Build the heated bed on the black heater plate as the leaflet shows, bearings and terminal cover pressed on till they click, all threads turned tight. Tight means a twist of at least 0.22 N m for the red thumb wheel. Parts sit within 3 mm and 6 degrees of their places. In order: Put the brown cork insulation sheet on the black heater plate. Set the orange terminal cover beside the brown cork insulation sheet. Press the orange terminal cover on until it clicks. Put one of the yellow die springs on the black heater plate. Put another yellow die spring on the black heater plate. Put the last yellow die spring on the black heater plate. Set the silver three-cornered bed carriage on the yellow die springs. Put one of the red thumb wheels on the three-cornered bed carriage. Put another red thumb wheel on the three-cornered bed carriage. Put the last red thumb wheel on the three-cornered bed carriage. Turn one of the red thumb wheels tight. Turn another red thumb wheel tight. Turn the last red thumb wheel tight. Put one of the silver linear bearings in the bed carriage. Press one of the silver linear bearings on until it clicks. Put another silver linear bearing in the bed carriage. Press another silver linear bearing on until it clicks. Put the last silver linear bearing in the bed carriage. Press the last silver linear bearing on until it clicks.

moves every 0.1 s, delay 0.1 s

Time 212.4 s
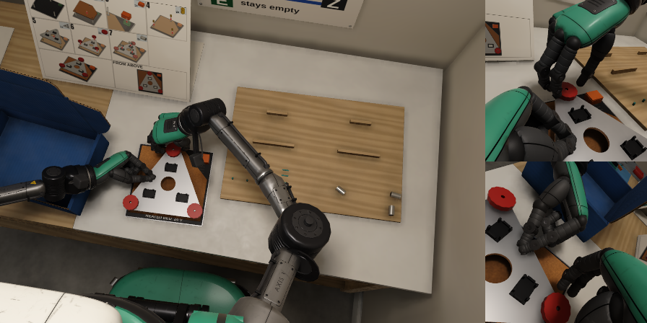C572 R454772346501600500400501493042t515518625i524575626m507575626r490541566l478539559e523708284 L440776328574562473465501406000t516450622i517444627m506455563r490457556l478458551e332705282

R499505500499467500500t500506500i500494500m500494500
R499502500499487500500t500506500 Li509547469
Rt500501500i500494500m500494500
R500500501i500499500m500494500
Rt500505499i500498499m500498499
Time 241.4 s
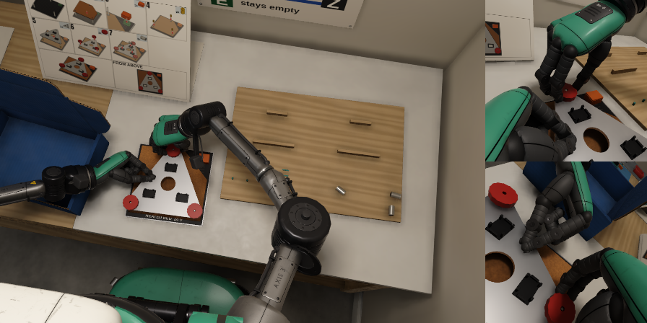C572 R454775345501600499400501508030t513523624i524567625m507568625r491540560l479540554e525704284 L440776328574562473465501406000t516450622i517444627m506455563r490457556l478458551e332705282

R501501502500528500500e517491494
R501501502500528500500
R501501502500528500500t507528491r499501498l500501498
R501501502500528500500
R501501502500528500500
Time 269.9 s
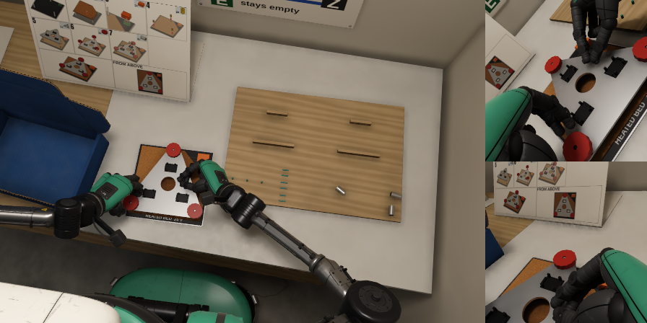C572 R462774325425566497495499600000t515541624i523550625m506548622r490541560l478541555e554710248 L430771312500600499458499409041t515481625i524426625m506425625r490460566l478461559e336699289

L501507501500443501500e549531515
L501508500500452502500t500495500i500505500m500504500e544527509
L501506499500474502500m500505500
L500503500500492502500t500499500i500505500
Li500505500m500505500
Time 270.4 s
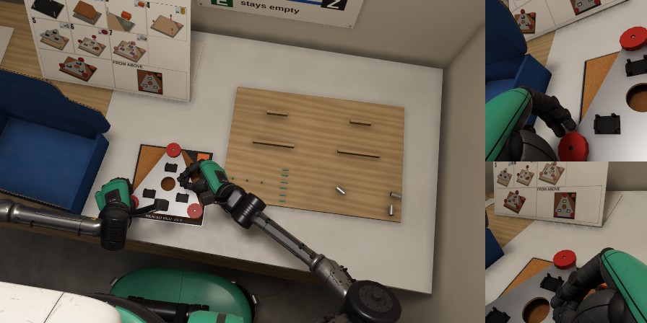C572 R462774325425566497495499600000t515541624i523550625m506548622r490541560l478541555e554710248 L430773312500600500541500409035t515479625i524429625m506428625r490460566l478461559e355713294

L500500501i499505500m500505500
Li499500500m500505500
Lt500496499i499502499m500500499
Lt500490499i499505499m500502499r500500498l501499499
Lt501488498i499507499m500504498r500500497l501499497
hold
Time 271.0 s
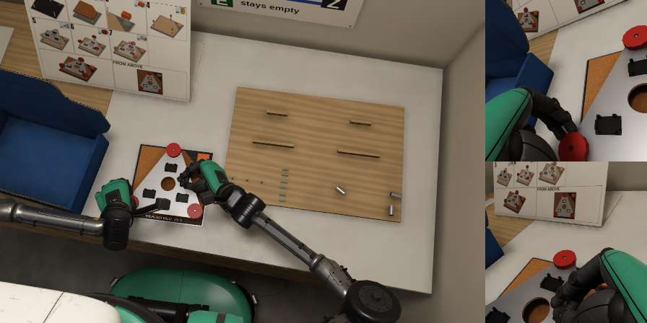C572 R461774325425566497495499600000t515541624i523550625m506548622r490541560l478541555e554710248 L430773312499600500541500409033t515479624i524432626m506432625r490460566l478461559e356714294

L501500501500508500500i499508498m500506498r500500497l501500497
L502500503500530499500t500489498r500500497
L502499503500548499500l501500498e461469496
Rm500502503 L502499501500556499500r500500497l500500498
L502499501500557499500t502486497l500500498e460465487
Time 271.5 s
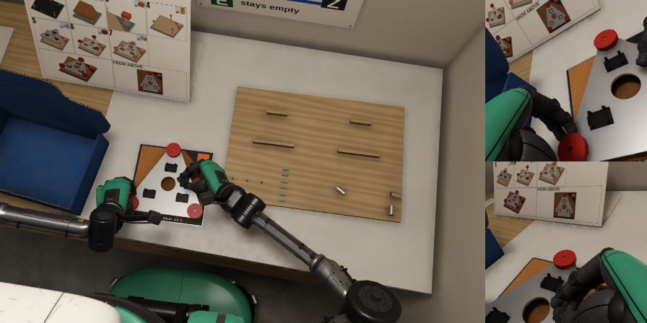C572 R462774325425566497495499600000t515541624i523550625m506548622r490541560l478541555e554710248 L430773313500600500504500400031t514479625i524433625m506433625r490460561l479460555e347707293

L502499500500557499500t502485497m500506498r500499497l500500498
L501500500500556499500t502484496i499507498l500499498e478465493
L501500499500552499500r500499498
L501499499499547499500t501485497i499508498r500499498
L502499501499534499500l500499499e515462518
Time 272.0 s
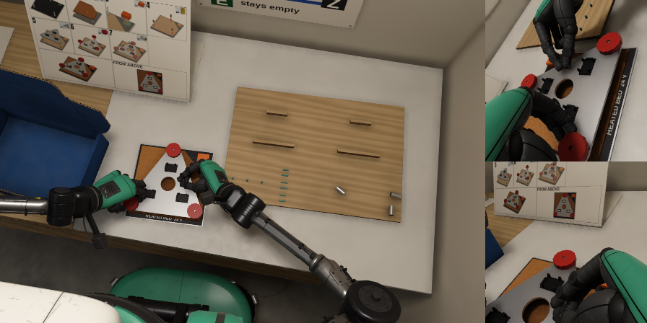C572 R461774325425566497495499600000t515540624i523550625m506547622r490541560l478541555e554710248 L430774313499600501417500444031t515478624i524433625m506432625r490459558l478460552e334689290

Rm500503503 L501499502500520499500
L501499501500513500500r499498499
L501499500499511500500t501487497i499507498m499505498
L501499500500511500500t501489498i500506499m500504499
Re498504499 L500500501500511500500m500504499e522476511
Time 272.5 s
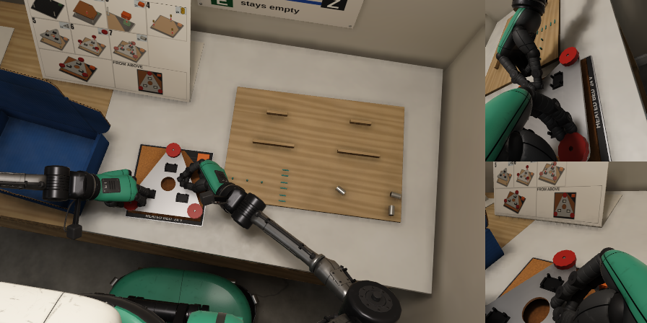C572 R461774325425566497495499600000t515540624i523550625m506547622r490541560l478541555e554710248 L430773312500600500401500484031t515479624i524433625m506433625r490457556l478459551e344670299

L501500502500511500500t500489498
L501500501500511500500
L501500501500512500500
R502512497 L500500501500514501500t499486497m500505498
L500500501500525501500e490536493
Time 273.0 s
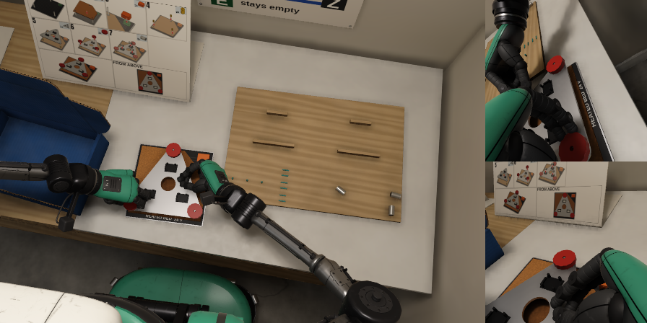C572 R462774325425566497495499600000t515540624i523550625m506548622r490541560l478541555e554710248 L430773312500600500400500503031t516479625i525433626m506433625r490457556l478459551e344672299

L499500501500538501500t499485497i498507498e496542495
L499500501500547500500t499484497i498508498
L499500501500553500500m500507498
L500500501499556500500t500486497e540509520
L500500501499557500500
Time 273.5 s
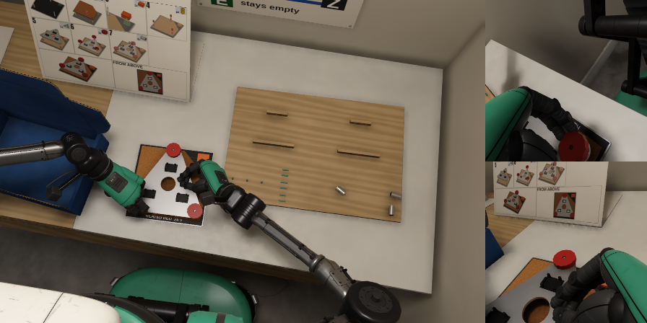C572 R462774325425566497495499600000t515540624i523550625m506548622r490541560l478541555e554710247 L430773312500600500433500574030t515477624i524432626m506432625r490457556l478459551e351689302

L500500502500557501500e547501518
L500500502501557501500
L500500502501545501500e537497510
L500500502500522501500
hold
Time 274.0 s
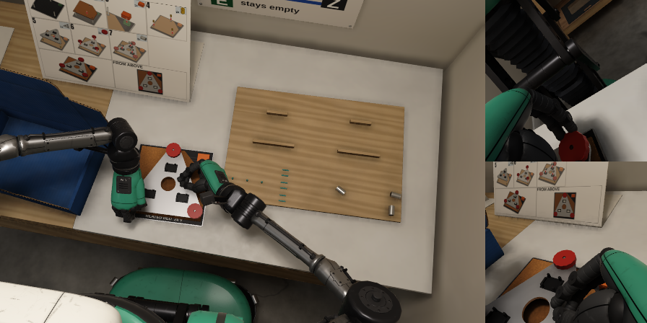C572 R462774325425566497495499600000t515540624i523550625m506548622r490541560l478541555e554710247 L430773312501600500513500599031t516477624i524432626m506432625r490457556l478459551e369689308

L500500502501501501500
hold
hold
Lt499493499i499505499m500504499
Lt499500500i500501500m500501500
Lt500501500i500499500m500499500
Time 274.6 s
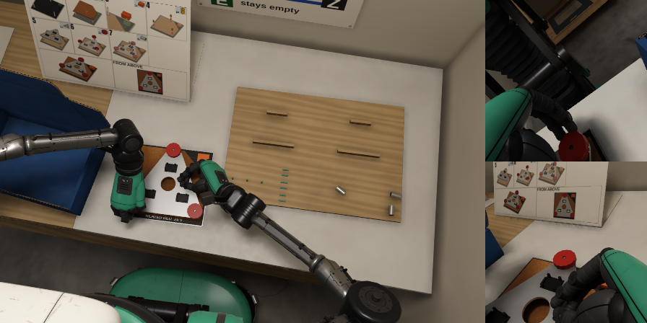C572 R462774325425566497495499600000t515541624i523550625m506548622r490541560l478541555e554710247 L430773312500600500519500598033t515479625i524431626m506431626r490457556l478459551e370689308

Lt500501500i500498500m500498500
Lt500502500i500498500m500498500
Lt500503500i500498500m500498500
Lt500504500i499494499m500494499r500501504l500500502
Lt500502500i499495499l500501503
Li500497500m500497500r500502507l501502506
Lt500499500
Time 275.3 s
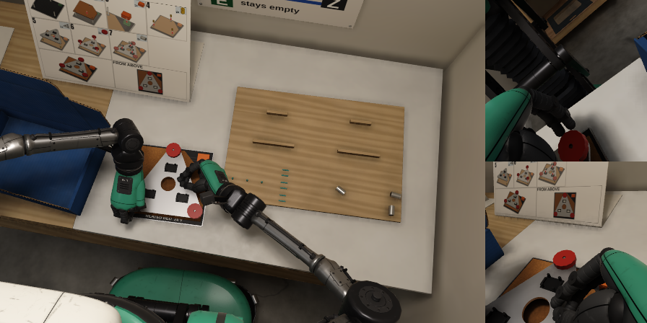C572 R462774325425566497495499600000t515540624i523550625m506548622r490541560l478541555e554710247 L430773312500600500519500598043t515482625i524424625m506424625r490458559l478459553e370688308

L500499500500487500500i500501500m500501500r500499503l500500503
L500495500499465501500r500500502l500500502
L499494501499449500500r500500502e458497489
L499495501500444500500r500501503l501501502e454495485
L500497501500443500500r500501501e453494481
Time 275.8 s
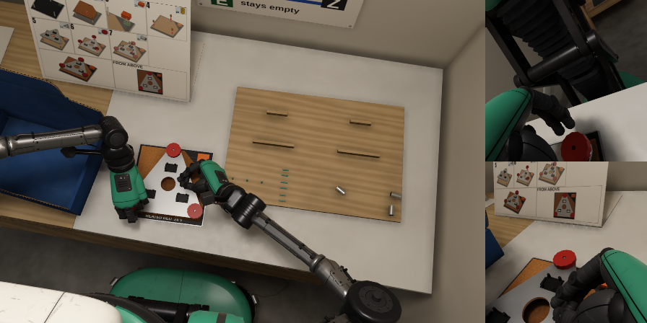C572 R462774325425566497495499600000t515540624i523550625m506548622r490541560l478541555e554710247 L430772312499600500476500597042t515481625i524425626m506425625r490459564l478460558e360688306

L501498501500443499500r500501501
L500499501500446499500e462489479
L500500501500453499500
L500500501500458499500
L501500501500463500500
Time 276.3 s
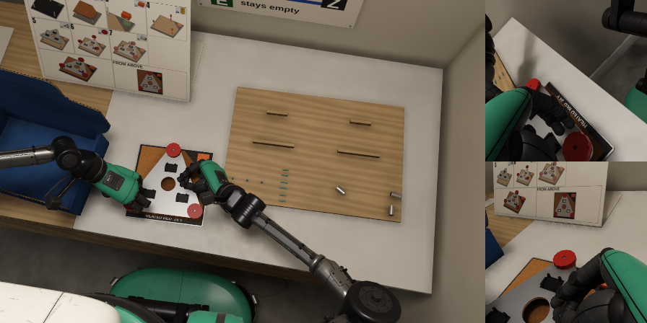C572 R462774325425566497495499600000t515540624i523550625m506548622r490541560l478541555e554710247 L430771312499600500406499534042t515481625i524425626m506425625r490460566l479461559e340683296

L501499500500469500500e492487495
L501500500500472499500e489503491
L501500500500472499500
L501500501500469500500
L500500502500463501500
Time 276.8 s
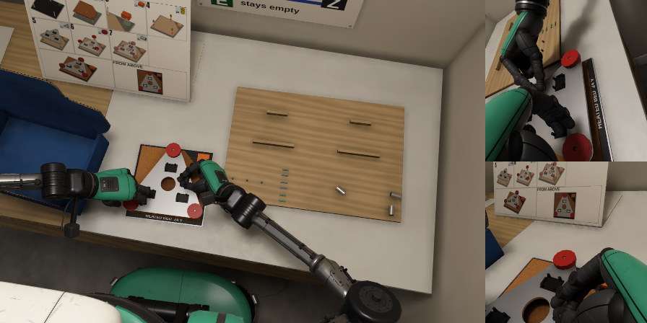C572 R462774325425566497495499600000t515540624i523550625m506548622r490541560l478541555e554710247 L430771312499600499403499476042t515481625i524425626m506425625r490460566l479461559e334682292

L500501502500458501500
L500501502501452500500
L501500502501447500500e518532505
L500501502501443500500
L500503502501443501500
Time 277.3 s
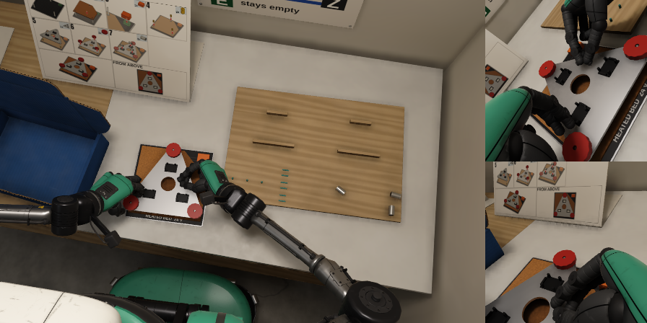C572 R462774325425566497495499600000t515540624i523550625m506548622r490541560l478541555e554710247 L430771312500600499450499413042t515481625i524425626m506425625r490460566l479461559e335699288

L500506501500443502500e547537513
L501508501500445502500t500497500i500503500m500502500e549534510
L501507500500464502500t500495500i500505500m500505500
L500504499500486502500t500499500i500506500
Li500506500m500505500
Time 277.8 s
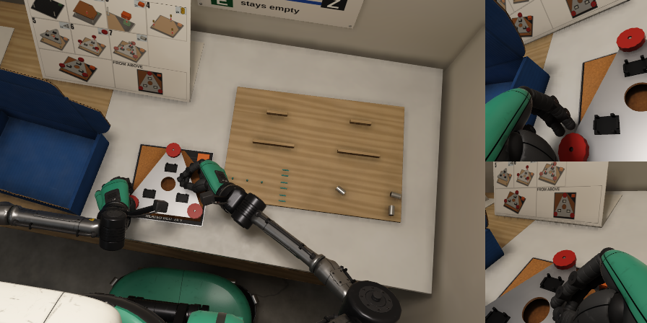C572 R462774325425566497495499600000t515540624i523550625m506548622r490541560l478541555e554710247 L430773313501600500539500408038t515480625i524427626m506427625r490460566l479461559e355715292

Rt500504499 Li500506500m500505500
Li500501500m500505500
L501501501499500500500m500505500
Lt500496499i500503499m500501499
Lt500490499i499507499m500502499r500500498l500499499
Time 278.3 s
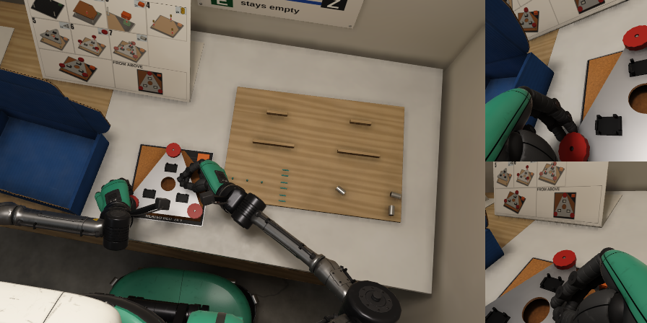C572 R462774325425566497495499600000t515541624i523550625m506548622r490541560l478541555e554710247 L430773313500600500542500409034t515481625i524432626m506433626r490460566l479461559e355716292

Lt501486497i499509498m500505498r500500497l501500497
L501500500500503500500i499508498
L501500501500521500500r500500497l501500497
L502499503501542500500r500500497
Rt500503499 L502499502501554499500m500506498l500500498e458465494
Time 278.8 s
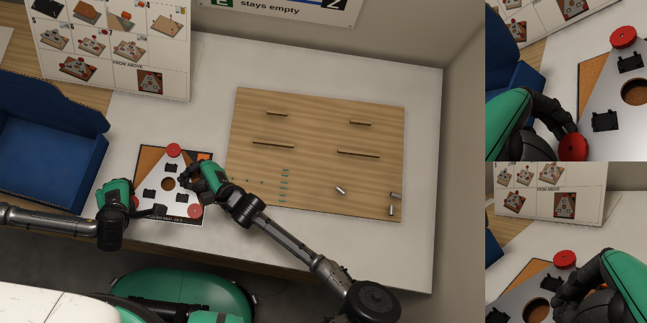C572 R462774325425566497495499600000t515541624i523550625m506548622r490541560l478541555e554710247 L430774313499600500522500402031t515479624i524433625m506433625r490460562l479461556e353714292

L502499501500557499500t501485497i499508498r500500497l500500498
L502499500499557500500l500499498
L502499500499556500500r500499497l500499498e473465491
L501499500499553499500l500499498
L501499499499549498500e497463508
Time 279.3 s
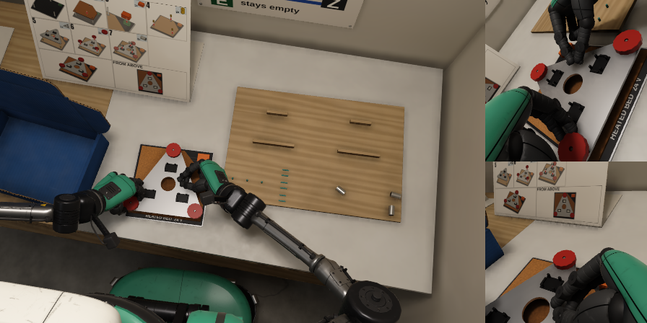C572 R462774325425566497495499600000t515541624i523550625m506547622r490541560l478541555e554710247 L430774313499600500428499431031t515479624i524433625m506433625r490460558l479460553e334696288

L501499500500541498500m500506498r500499498l500499499
L501499501500532499500
L500499501499525500500e519469518
L500499502500522500500t502486497r500498499l500499499e514480512
L500500502500522500500e505500504
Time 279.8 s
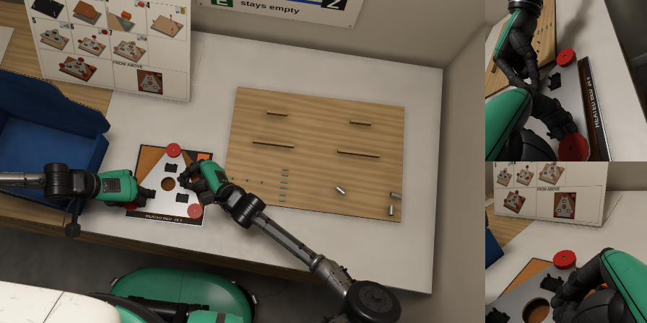C572 R462774325425566497495499600000t515541624i523550625m506547622r490541560l478541555e554710247 L430774312500600500401500488031t515479624i525433626m506433625r490459556l478459552e338678295

L500500501500526501500e499521498
L500500501500534501500e499534496
L499500501500540500500
L499500501499547500500
L499500501499553500500
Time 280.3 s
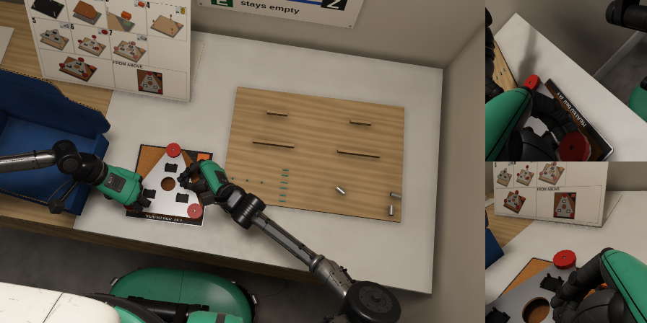C572 R462774325425566497495499600000t515541624i523550625m506548622r490541560l478541555e554710247 L430774312500600501411500545031t517478624i525432626m507433625r490457556l478458551e341687296

L499500501500556500500
L499500501500557501500e546503521
L499500502500557501500t499487497i498510497m499507497
L499500502501557501500e546498515
L499499502501541501500
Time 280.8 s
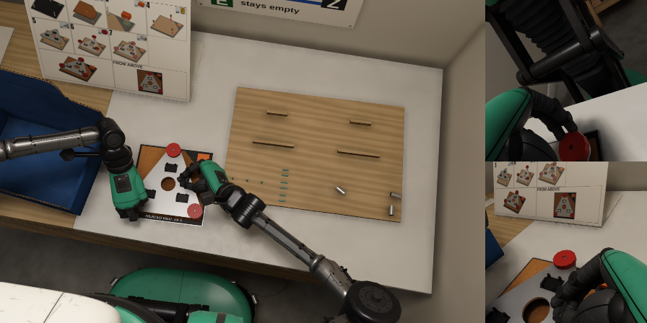C572 R462774325425566497495499600000t515541624i523550625m506548622r490541560l478541555e554710247 L430774312501600499492501600030t517478624i524433626m506433625r490457556l478458551e361692305

L500499503500519502500
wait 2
Lt498488498i498509498
Lt499495499i499504499m500503499
Lt501500500i501500500m500499500
Lt500501500i500499500
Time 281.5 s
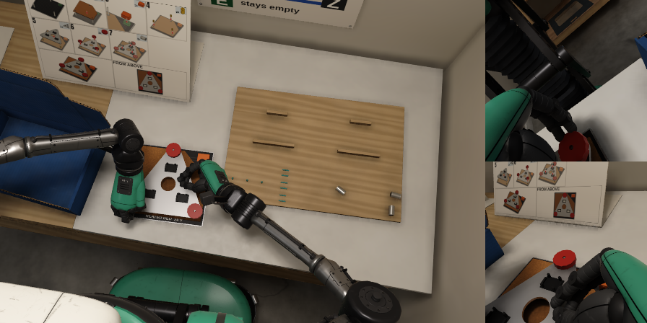C572 R462774325425566497495499600000t515541624i523550625m506548622r490541560l478541555e554710247 L430773312500600499519501598032t517478624i524431626m505432625r490457556l478458551e370691308

L500500502t500502500i500499500m500499500
Lt500503500i500498500m500499500
Lt500504500i500497500m500497500
Lt500502500
Lm500497500
Lt500499500i500498500m500497500r500502502l500501502
L500500501500499500500t499499500r500501504l500501503
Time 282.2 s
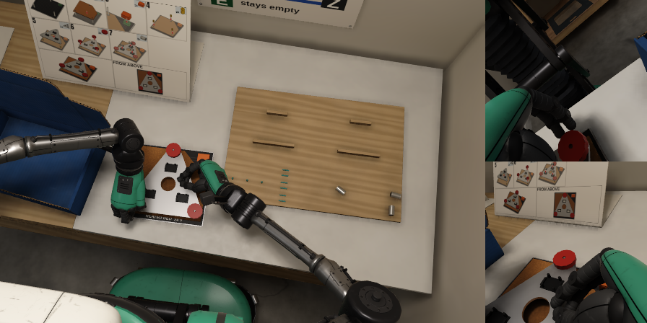C572 R462774325425566497495499600000t515541624i523550625m506548622r490541560l478541555e554710247 L430773312500600500519500598040t517482624i524427626m505428625r490457556l478458551e370691308

L500498500500483500500i499499500m501499500r500503505l501502506
L500494500500461500500m501499500r500501506l501501503e467498492
L499493500500447500500t499500500l501502504e455496487
L499495501500443500500r500500504l501501503e453495483
L500498501499443500500e455495480
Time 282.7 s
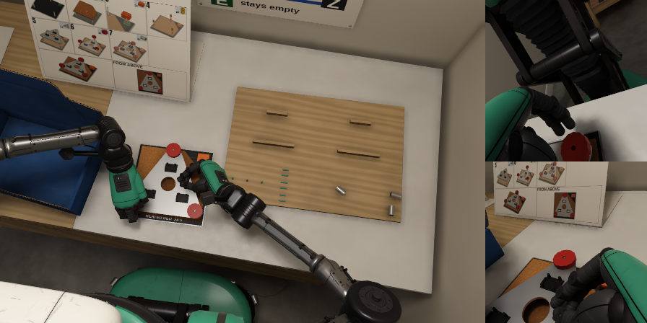C572 R462774325425566497495499600000t515541624i523550625m506548622r490541560l478541555e554710247 L430772312499600500472500596041t516481624i524425626m506425625r490460563l479460556e358690305

L501499501499443500500r500500502l500500502
L501500501500447499500
L500500501501453499500e472489482
L500500501501458500500
L501499501500462499500
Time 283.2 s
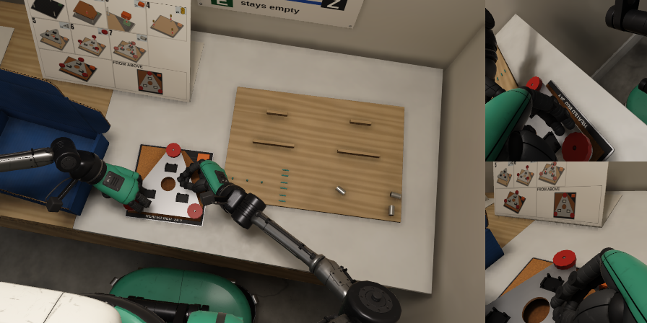C572 R462774325425566497495499600000t515541624i523550625m506548622r490541560l478541555e554710247 L430771312499600500405499530041t515481624i523425626m506425625r490460566l479461559e339687295

L501499500500466499500
L501500500500469499500
L501500500500467500500
L500500501500463500500
L500500502500460500500
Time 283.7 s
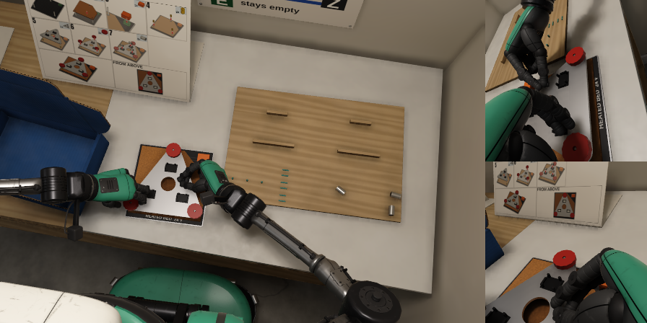C572 R462774325425566497495499600000t515541624i523550625m506548622r490541560l478541555e554710247 L430771312499600499405499468041t515481624i523425626m506425625r490460566l479461559e332686289

L500501502500455500500
L500501503501448501500e515532503
L501501503501444501500
L501502502501443501500e538535515
L500505501500443501500
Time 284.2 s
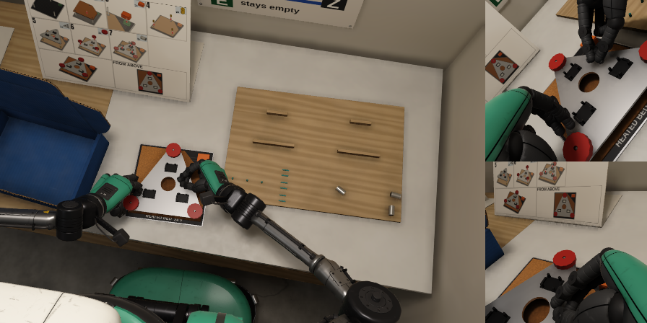C572 R462774325425566497495499600000t515541624i523550625m506548622r490541560l478541555e554710247 L430771312500600499463499407042t515481624i523425626m506425625r490460566l479461559e337703288

L500508501500443502500i500502499m500501500
L500507500500457502500t500495500i500507499m500505500
L500504499500480502500i500506500e520512502
Lt500499500m500505500
Lt500502500i500499500m500505500
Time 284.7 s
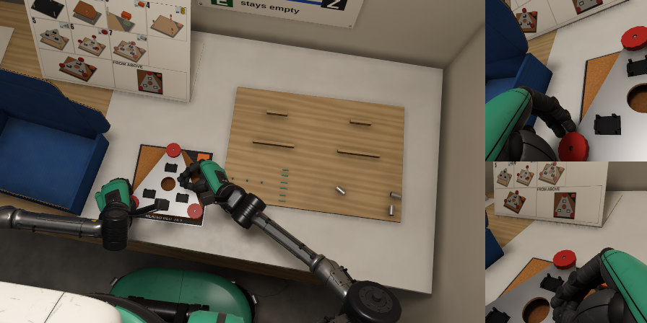C572 R462774325425566497495499600000t515541624i523550625m506548622r490541560l478541555e554710247 L430774312500600500541500409035t515479624i524430625m506429625r490460566l479461559e355718291

Lm500505500
Lm500505500
Rm500503503 Lt500496500i500503500m500501499
Lt501492499i500505499m500503498r500500498l500500498
Lr500500497l501500497
hold
L502499502500514500500t500492499i499504500m500504499r500500497l501499497
